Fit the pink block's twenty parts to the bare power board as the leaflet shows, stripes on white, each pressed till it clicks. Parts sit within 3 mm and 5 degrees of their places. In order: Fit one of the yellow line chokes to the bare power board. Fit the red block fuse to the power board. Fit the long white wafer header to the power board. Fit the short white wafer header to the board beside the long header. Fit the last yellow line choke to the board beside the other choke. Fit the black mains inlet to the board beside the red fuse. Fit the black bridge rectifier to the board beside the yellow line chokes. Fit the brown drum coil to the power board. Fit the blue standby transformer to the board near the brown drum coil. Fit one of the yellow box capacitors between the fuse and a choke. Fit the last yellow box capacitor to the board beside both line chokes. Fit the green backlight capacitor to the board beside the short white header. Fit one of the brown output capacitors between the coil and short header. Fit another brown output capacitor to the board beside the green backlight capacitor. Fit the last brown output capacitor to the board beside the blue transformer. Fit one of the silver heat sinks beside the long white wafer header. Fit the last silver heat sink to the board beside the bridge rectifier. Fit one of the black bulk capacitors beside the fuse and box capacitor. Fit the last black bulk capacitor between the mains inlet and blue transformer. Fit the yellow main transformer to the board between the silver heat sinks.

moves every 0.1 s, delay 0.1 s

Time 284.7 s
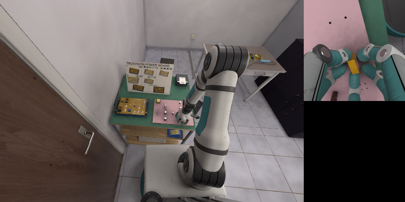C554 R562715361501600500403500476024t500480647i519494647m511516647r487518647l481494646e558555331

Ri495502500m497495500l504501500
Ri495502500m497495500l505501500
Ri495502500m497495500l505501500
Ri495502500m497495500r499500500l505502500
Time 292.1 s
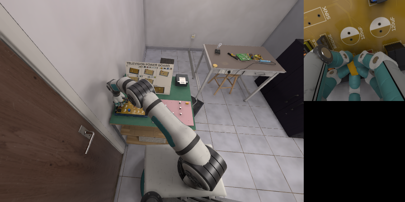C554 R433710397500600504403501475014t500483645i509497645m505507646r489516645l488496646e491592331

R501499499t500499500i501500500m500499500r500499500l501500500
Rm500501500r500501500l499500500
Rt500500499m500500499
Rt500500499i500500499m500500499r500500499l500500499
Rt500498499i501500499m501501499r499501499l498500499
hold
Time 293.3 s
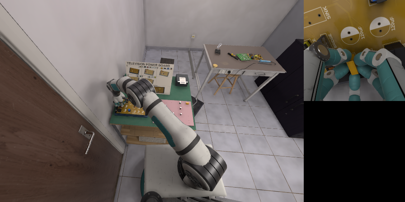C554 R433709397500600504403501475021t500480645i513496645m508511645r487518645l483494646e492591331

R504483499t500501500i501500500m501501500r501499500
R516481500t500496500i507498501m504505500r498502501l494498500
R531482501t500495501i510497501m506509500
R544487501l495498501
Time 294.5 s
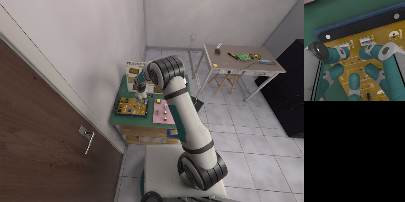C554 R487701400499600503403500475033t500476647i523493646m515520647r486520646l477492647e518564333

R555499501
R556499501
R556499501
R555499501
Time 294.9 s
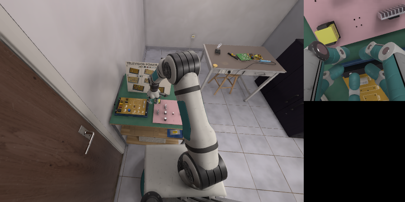C554 R511701401500600502403500476033t500476647i523493646m515520647r486520646l477492647e530561335

R555499501
R556499502
R556499502499500500500
R556499502
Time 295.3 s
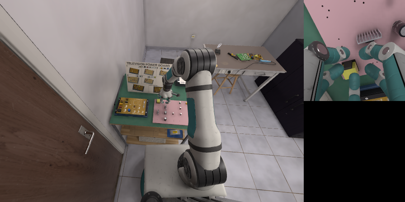C554 R535701402499600501403500476033t500476647i523493646m515520647r486520646l477492647e542559336

R556499501
R555499501
R555499501
R556500501
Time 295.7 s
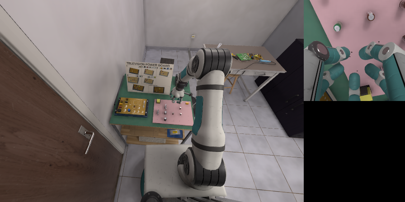C554 R559701403499600501403500476033t500476647i523493646m515520647r486520646l477492647e554560337

R554502501499500499500
R547506502
R537511501
R522513500
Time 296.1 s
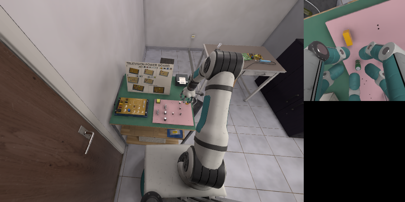C554 R579704404500600500403500476033t500476647i523493646m515520647r486520646l477492647e564564338

R510513499
R503507499
R501502499
hold
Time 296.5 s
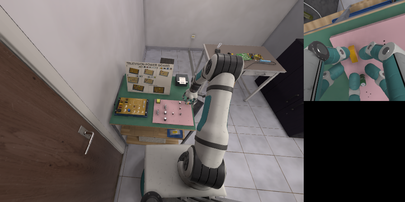C554 R582707404500600500403500476033t500476647i523493646m515520647r486520646l477492647e566567340

hold
hold
hold
R499499500
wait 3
R500508499
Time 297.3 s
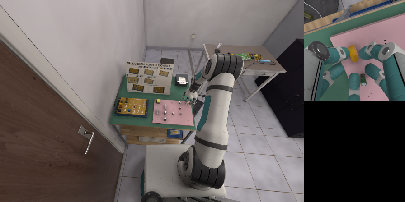C554 R582707404500600500403500476033t500476647i523493646m515520647r486520646l477492647e566567340

R501516499500501500500
R501517499
R500512499
R500506499
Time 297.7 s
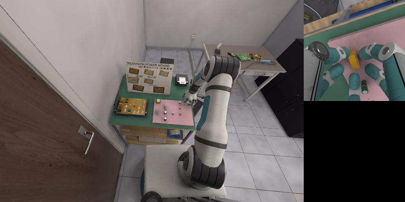C554 R582714404500600500403500476033t500476647i523493646m515520647r486520646l477492647e567572342

hold
hold
Rt500502500i499500500m499499500r500499500l501501500
Rt500505500i496501500m497496500r502497500l504502500
Rt500505500
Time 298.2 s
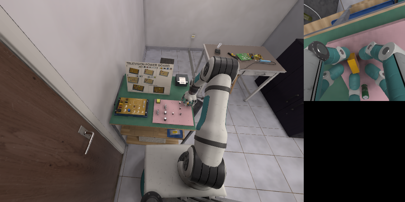C554 R582715404500600500403500476031t500477647i523493646m514519647r486519646l477493647e567572343

Rt500505500i495501500m497496500r503497500l505501500
Rt500501500i495501500m496496500r503496500l505501500
Ri495502500m497496500r499500500l505501500
Ri495502500m496495500r499500500l505502500
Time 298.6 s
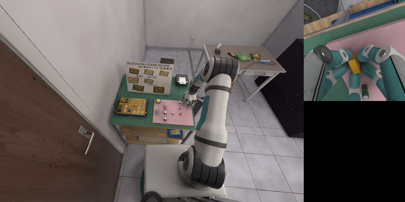C554 R582715404500600500403500476023t500480647i517494647m511515647r488517647l483494647e567572343

Ri495502500m497495500l505502500
Ri495502500m496495500l505502500
Ri495502500m499499499l506502500
Rt500502499i498501499m498497498r502498499l502501499
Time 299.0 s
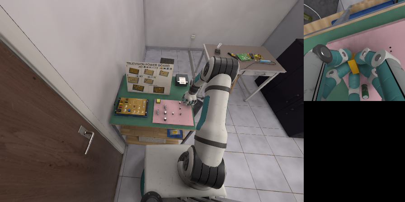C554 R582715404500600500403500476021t500480647i513496647m508511648r487518647l487496648e567572343

Rt500513493i483505488m488484487r512485490l517506488
Rt500522487i472508477m481474477r518475481l528509477
Rt500522487i471509477m481474476r518475480l529509476
R500498499i473508478m482476477
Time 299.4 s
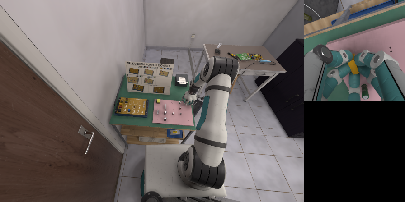C554 R582715404500600500403500476016t500482646i510497646m507508646r489516646l489496646e567572343

R500495499i473508479m482477478
R500490499
R500482499
R498475499
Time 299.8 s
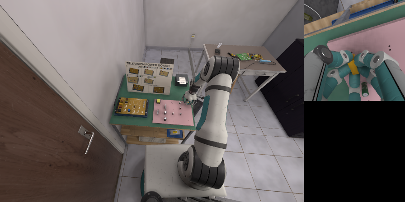C554 R582712404500600500403500476016t500482646i510497646m507508646r489516646l489496646e566569341

R488470500
R475470501
R461479502
R453490502r516475480l529509476
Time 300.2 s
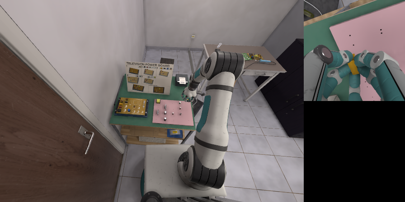C554 R574700405500600500403500477016t500482646i510497646m507508646r489516646l489497646e560561337

R449497502
R449498503
R449499503501500501500
R449499503
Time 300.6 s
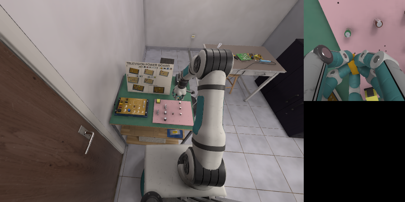C554 R552698406501600500403501476016t500482646i510497646m507508646r489516646l489496646e549560337

R449499503
R449499503
R449499502t500521487i474507480m481478479r515475481
R450499502
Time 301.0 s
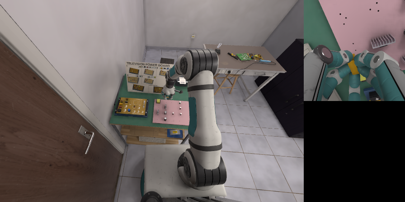C554 R529698408500600501403500477016t500482646i510497646m507508646r489516646l489496646e538562337

R450499502
R450499503501500500500
R450499503
R450499502
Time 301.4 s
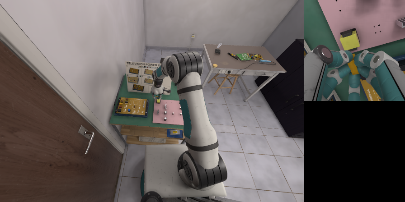C554 R507698409501600501403501477016t500482646i510497645m507508646r488516646l489496646e526566338

R449499503
R449499502
R450499503
R450499503r515474480l530509475
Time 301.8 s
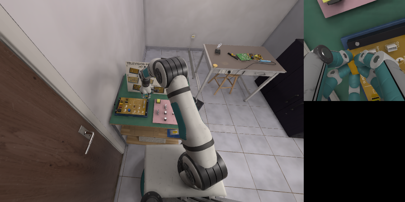C554 R484698410501600501403501477016t500482646i510497645m507508646r488516646l489496646e516572337

R450499502
R450499502
R450499503501500501500
R449499503
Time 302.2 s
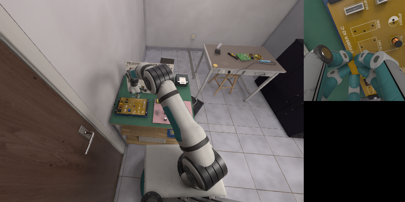C554 R462699412501600501403501477016t500482646i510497645m506508646r488516646l489496646e505582337

R449500502m481479480
R451502502
R460508502t500522485i472507478m481477477r516473478l532510472
R471513501t500525483i469508474m479474473r518470474l535511468
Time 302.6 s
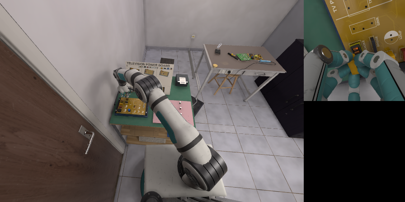C554 R440699413501600502403501477016t500482646i510497645m506508646r488516646l489496646e496599337

R485515500t500528480i466509470m477472469r520468470l538512463
R496514500t500523485i472507478m480477477r516472477l533510471
R501511499t500521487i475506481m482479480r515474480l531510474
R502507499
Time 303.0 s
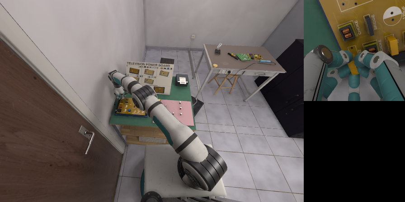C554 R434706413500600502403501477015t500482646i510497645m506508646r488516646l489496646e494609337

hold
R501499499501499500500
hold
hold
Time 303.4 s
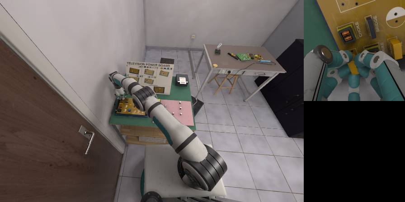C554 R434708413500600503403501476016t500482646i510497645m506508646r488516646l489496646e494609337

hold
hold
R503499498
R503498498
Ri475505482m482480481l532510473
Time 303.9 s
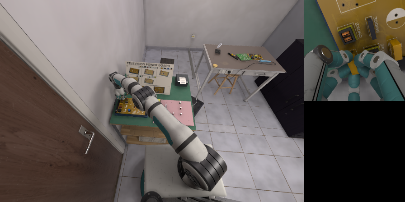C554 R434708413500600503403501476016t500482646i510497645m506508646r488516646l489496646e494608337

hold
hold
R502500497
R502500497501500501500
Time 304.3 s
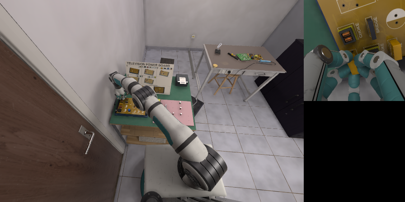C554 R434708413500600503403501476016t500482646i510497646m506508646r488516646l489496646e494608337

R501501498
R501502499501500500500
R501503498
R501502498l532510472
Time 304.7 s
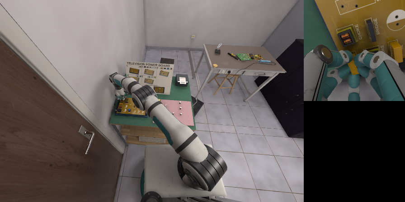C554 R434709413500600504403501476016t500482646i510497646m506508646r488516646l489496646e494607337

R501501499
R501500499
hold
Rt499524484i472506478m480477478r517471476l535511467
Rt499528480i467508472m478473471r520467470l539513460
R501502498t499529479i466508470m477472469r521466468l540513458
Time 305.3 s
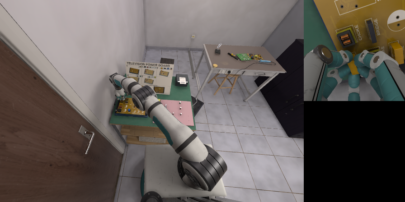C554 R434710413500600504403501476015t500483646i510497645m506508646r488515646l489496646e494608337

R501504498t499529479
R501507498l539513460
R501509499
hold
Rt500528480i465511466m477469464r523469469l537512464
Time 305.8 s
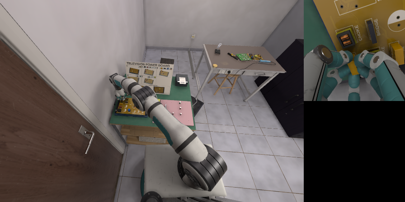C554 R434710414500600504403501476015t500483646i510497645m506508646r488515645l489496646e493610338

hold
R501508498
hold
hold
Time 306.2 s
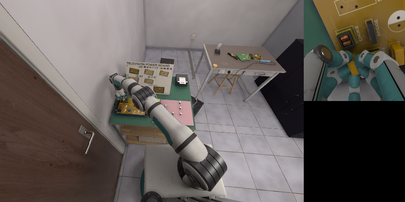C554 R434710414500600504403501476015t500483646i510497645m506508646r489516645l489496646e493609338

R501503498
R501500498t500522486i472509476m481475475r518475479l530510475
R501499498t500508496i489503493m493490493r507490494l512504493
Rt500499500i501500500m500499500r501500500l501500500
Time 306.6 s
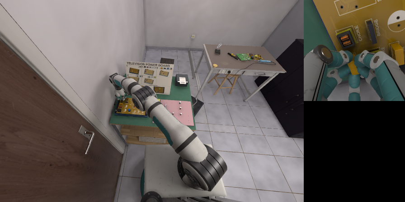C554 R434710413500600504403501476016t500482646i510497645m506508646r488516646l488496646e494608337

Rm501500500r500501500l500500499
Rt500500499m500500499l500500499
Rt500500499i500500499m500501499r500500499l500500499
Rt500499499i502500499m501502499r499501499l499500499
Rt500499500m502502500
R501499499i503500500
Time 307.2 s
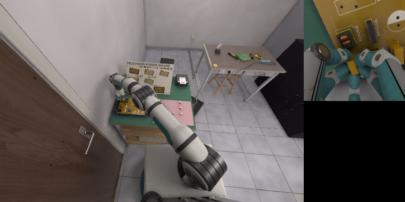C554 R434710413500600504403501476021t500479646i512496644m507509645r487518645l486495646e494608337

R501496499m502503501
R501493498m502503501
R501487498t500501500i502500501r501499500
R503483499t500500501i503498502m502503501r499501501l498500501
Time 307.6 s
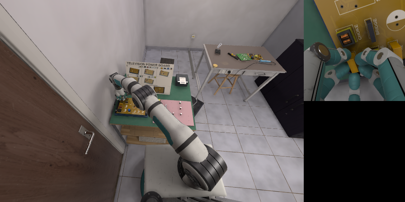C554 R434708413500600504403501476023t500479646i514496645m509512646r487518645l485495646e494606337

R515480499t500504501m501502501r501498502
R530482497i501499501r501498501
R543486496499501500500r503496500
R550493496t500505498i494502497m496495497r504494497l506502497
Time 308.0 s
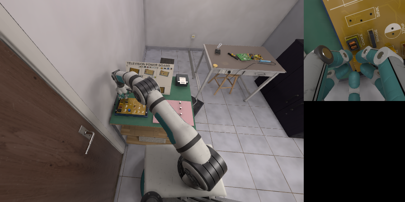C554 R446701412500600504403501476021t500482647i516495646m510514647r488517647l484495647e499590337

R554498496t500501500i500500501m499500500r502497500l500499500
R554499496i501500500m500501500l499499500
R554499495500501500500i503499501
R554498495t500499500
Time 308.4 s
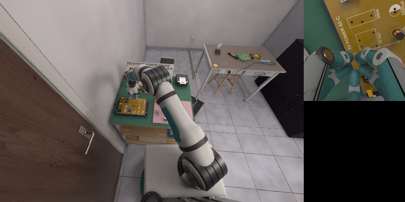C554 R469701411499600503403500477017t500484647i515495646m509513646r490514647l484495646e510577337

R554498495499501499500
R554499496
R553499496
R553499496
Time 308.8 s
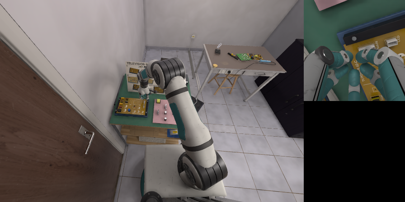C554 R492701410500600503402500478018t500483647i516495646m510514646r490514647l484495646e521569338

R554499495499501500500
R554499496
R554499496
R553499496
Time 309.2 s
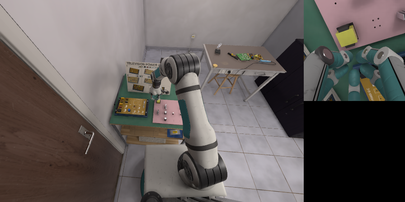C554 R515701408500600502402500479018t500483647i516495646m510514646r490514647l484495646e532564338

R553498496500501500500
R554499495
R554499495499501499500
R554499496
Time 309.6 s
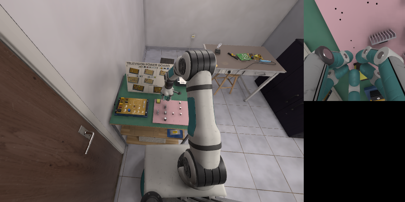C554 R538700407499600501402500480018t500483647i516495646m510514646r490514647l484495646e544562338

R553500496
R552502496500501500500
R545507496
R536512497499501499500
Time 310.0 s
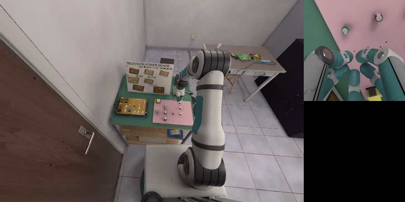C554 R560702406499600501402499481018t500483647i516495646m510514646r490514647l484495646e554563339

R522513498
R510512498
R503507499
hold
